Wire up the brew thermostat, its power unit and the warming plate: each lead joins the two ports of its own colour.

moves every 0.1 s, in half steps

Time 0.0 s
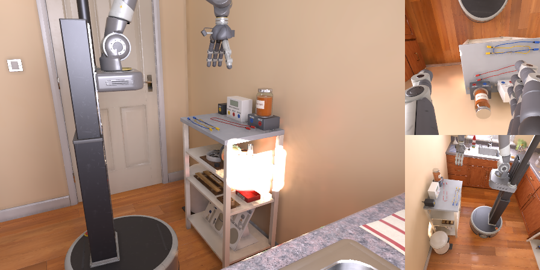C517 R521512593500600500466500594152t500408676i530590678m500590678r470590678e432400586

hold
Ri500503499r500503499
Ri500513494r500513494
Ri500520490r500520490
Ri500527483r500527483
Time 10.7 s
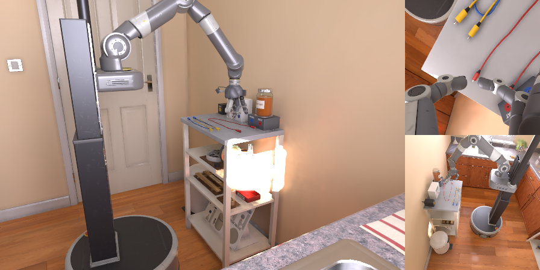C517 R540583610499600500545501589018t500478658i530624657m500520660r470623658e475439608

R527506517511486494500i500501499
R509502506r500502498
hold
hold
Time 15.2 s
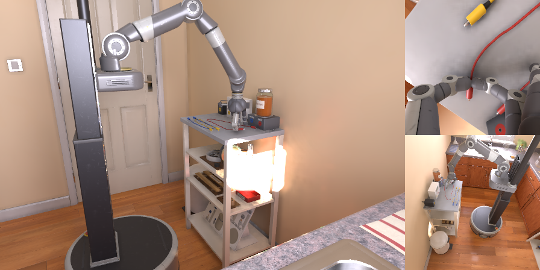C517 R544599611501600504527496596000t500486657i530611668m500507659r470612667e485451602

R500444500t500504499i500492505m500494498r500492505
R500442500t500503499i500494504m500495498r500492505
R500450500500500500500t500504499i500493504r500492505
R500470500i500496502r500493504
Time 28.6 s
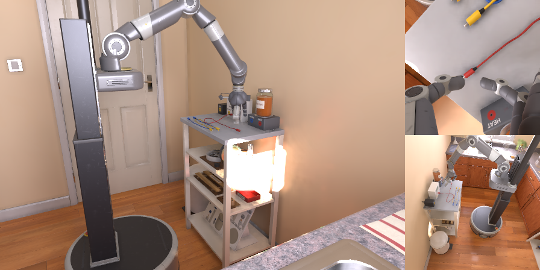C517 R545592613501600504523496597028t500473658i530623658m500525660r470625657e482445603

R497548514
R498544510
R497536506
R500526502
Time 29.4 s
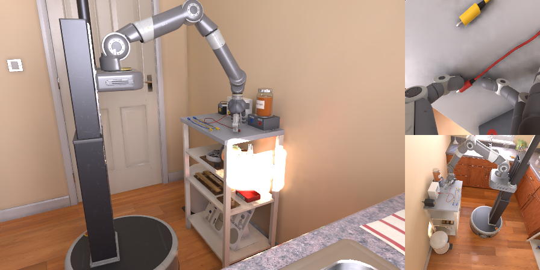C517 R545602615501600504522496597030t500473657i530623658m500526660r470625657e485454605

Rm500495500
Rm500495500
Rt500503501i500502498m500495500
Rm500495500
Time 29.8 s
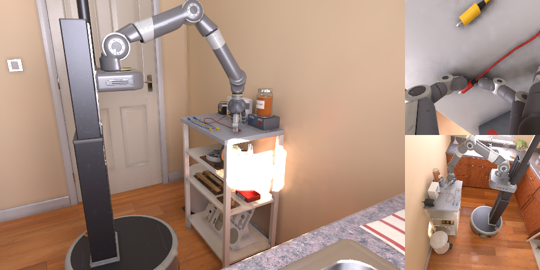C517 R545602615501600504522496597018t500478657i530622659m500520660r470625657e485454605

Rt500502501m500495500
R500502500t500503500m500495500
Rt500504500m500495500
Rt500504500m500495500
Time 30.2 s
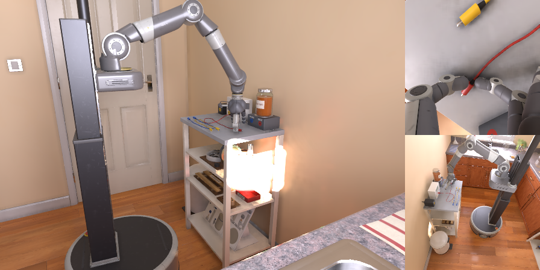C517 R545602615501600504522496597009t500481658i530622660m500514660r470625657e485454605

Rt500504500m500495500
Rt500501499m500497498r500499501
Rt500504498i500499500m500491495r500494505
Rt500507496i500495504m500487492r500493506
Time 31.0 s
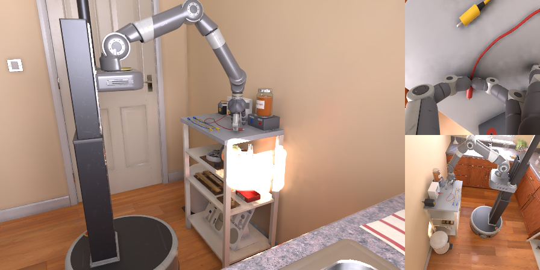C517 R545601615501600504522496597000t500485657i530611668m500508658r470612667e485453605

R498458498t500503499i500494504m500495498r500492505
R498444500i500495503m500496498r500492505
R498440500i500494503r500492505
R498450500m500495498r500492504
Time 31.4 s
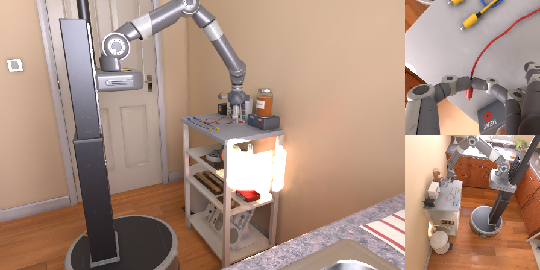C517 R544589615501600504522496597000t500486657i530604672m500507659r470602673e481445604

R498470500t500503499i500495503
Ri500494503r500496502
Rt500504499r500496502
Ri500497501
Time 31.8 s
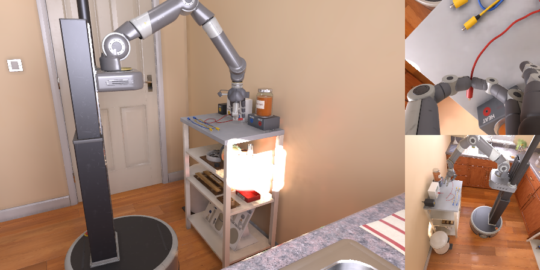C517 R544587615501600504522496597000t500486657i530598675m500507659r470596676e480442603

Ri500497501
R502498500500496498500
R509496497503484496500e501498494
R516494493503472494500e504496480
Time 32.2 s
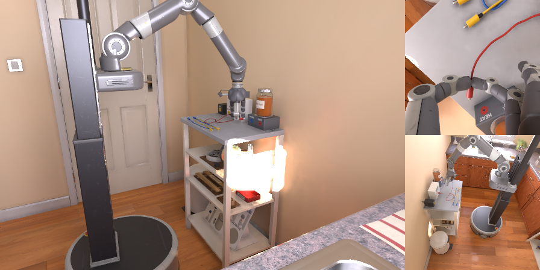C517 R545586614502600505517495598000t500486658i530595676m500507660r470595676e480442603

R525494488504458491500t500504498i500499500m500493497e509496461
R529496487506448489500t500505498m500492496
R531504485508446489500t500506497m500491495
R535514488510446490500t500507496m500489494
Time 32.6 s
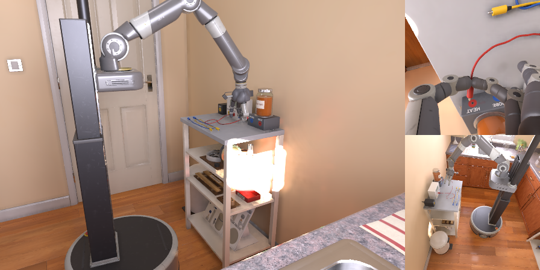C517 R552586612507599512475490596000t500486658i530594676m500507660r470595676e483442592

R545534496510450492500t500508496m500488493
R553550501507456493500t500509495m500487492
R547552509505470497500
R537542511502484498500m500486492
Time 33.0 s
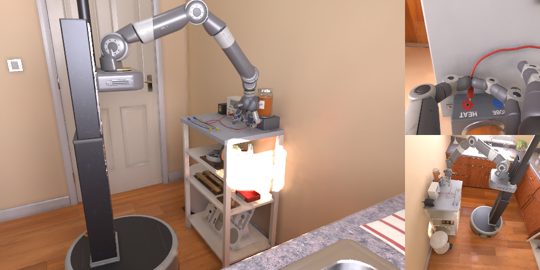C517 R562596613505598518448487585000t500487658i530594676m500507660r470595676e491455583

R519522508500494498500
R506506501t500508496m500488493
Rt500507496m500489493
Rt500505498i500499501m500493496r500499500
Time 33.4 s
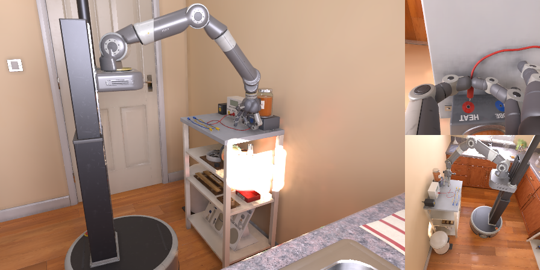C517 R564598613506598518447488584000t500487658i530594676m500507661r470595677e492460583

hold
R502500502
R508500503r500501500
R513498506
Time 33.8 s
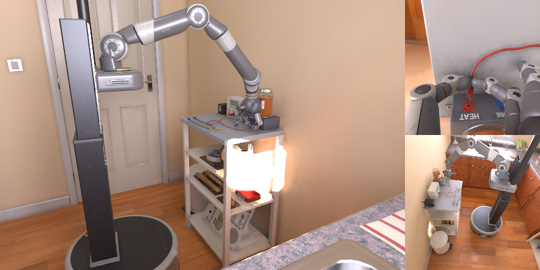C517 R565598614506598518447488584000t500487659i530593677m500507661r470594676e493460583

R517498509
R517500509
R511500506
R509498504500500498500i500501499
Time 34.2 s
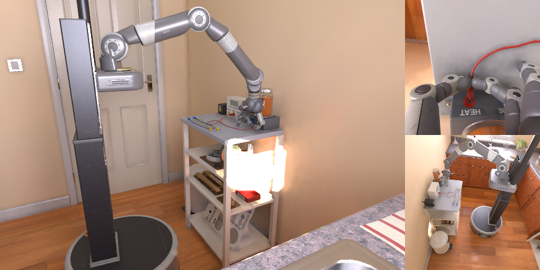C517 R568598615506598518447488584000t500487659i530593677m500507661r470595677e493463584

R509498504
R511496506t500505497m500491495
R505492505503498496500t500506496m500490494
R503486505503496492500t500507496m500489493
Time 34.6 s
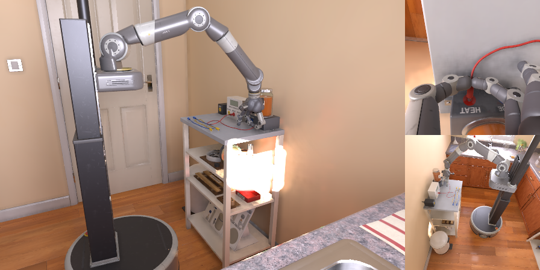C517 R568598616507598519447488584000t500487659i530594676m500507661r470595677e493463584

R503482505503496492500t500508495m500487492
R505484505505496493500t500509494m500486491
R505484505505496493500t500510494m500485491
R506482503506496491500
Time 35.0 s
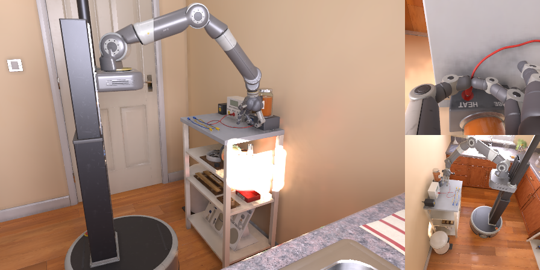C517 R568595616511597523444488582000t500486660i530594676m500507661r470595677e492459581

R509484504
R515490507
R518492511503500496500
R518492511503500494500
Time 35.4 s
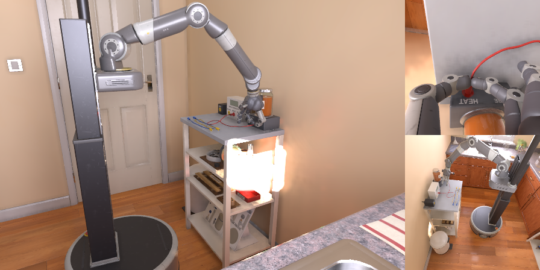C517 R569594617513596524444487581000t500486660i530594676m500507661r470595677e492459579

R520490512
R524490513501498494500
hold
hold
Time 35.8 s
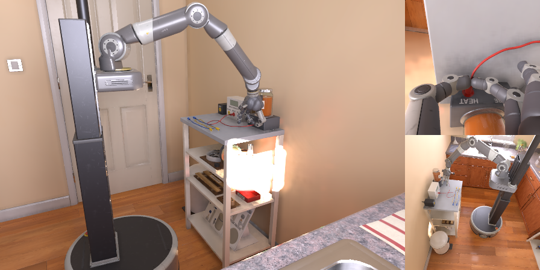C517 R569594616513596524443487581000t500486660i530594676m500507661r470595677e493459579

R517490509
R511492506500498498500
R504494503
R498496502498498500500
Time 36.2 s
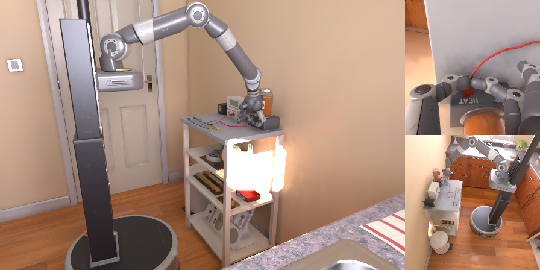C517 R569594616513596524443487581000t500486660i530594676m500507661r470595677e492459579

R498496502
hold
hold
R500500500500500500500
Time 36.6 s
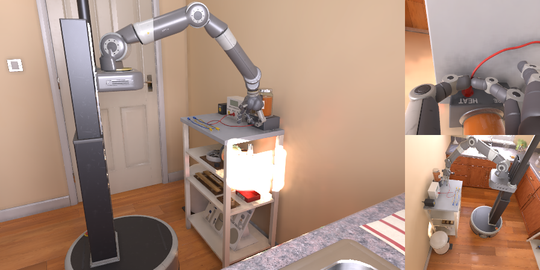C517 R569594617512596523443488581000t500486660i530594676m500507661r470595677e492458579

hold
R498498500
hold
R500500500
hold
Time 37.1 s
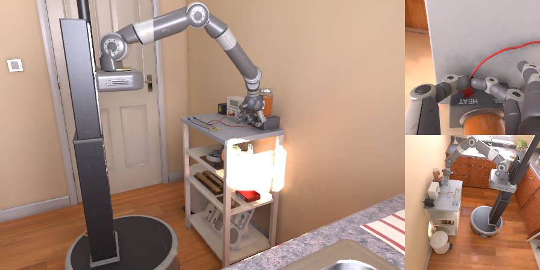C517 R569594616512597523443488581000t500486660i530594676m500507661r470595677e492459580

hold
hold
R500498500500500500500i500501500r500501499
Rt500507494i500509496m500492494r500509495
Rt500500496i500517491m500503497r500522487
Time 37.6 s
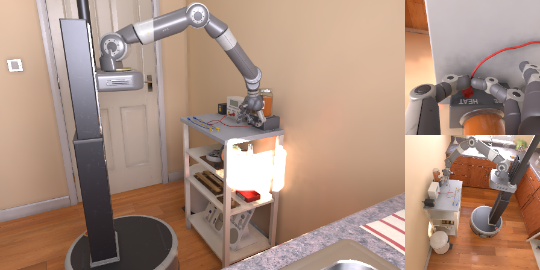C517 R569594616512597523443488581000t500486660i530600674m500507660r470600674e492459580

Rt500495498i500522487m500510499r500522487
Rt500495498i500516489m500510500r500516489
Rt500495499i500513489r500511491
Ri500505495m500503501
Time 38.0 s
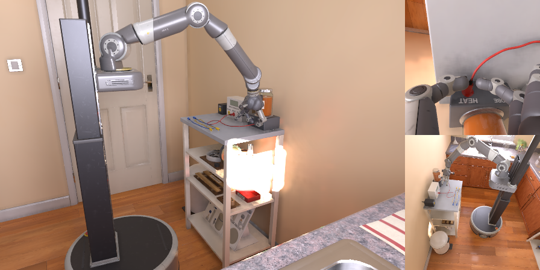C517 R569594617512597523443488581013t500481657i530617663m500517660r470622659e492459580

Rt500499500i500508493
R496496499i500507494
R487474496500500498500
R472454497500496498500i500505496
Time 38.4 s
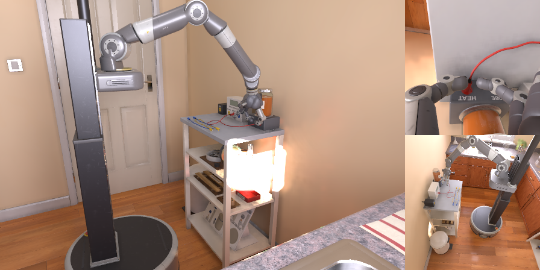C517 R567590616513596523442488581014t500480658i530623659m500517660r470624657e491456579

R448448515498488502500
R431454534495478503500i500501498
R422462551495472505500
R416470558493470505500
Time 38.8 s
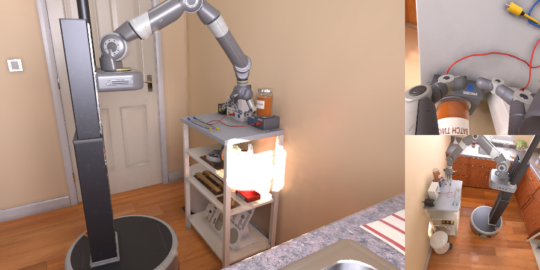C517 R552581624508597522430489570014t500480658i530624657m500517660r470624657e485443580

R414478560493470505500i500501500
R416482562493468505500i500500501
R416486562493468503500i500500501
R416490562493470503500
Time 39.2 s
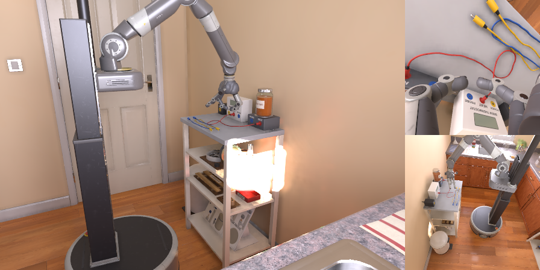C517 R535577635502598519417491555014t500480658i530625657m500517660r470624657e479435588

R414494562493470503500e472478552
R414498562491468503500
R414502560491468503500i500502498
R414504560491468503500
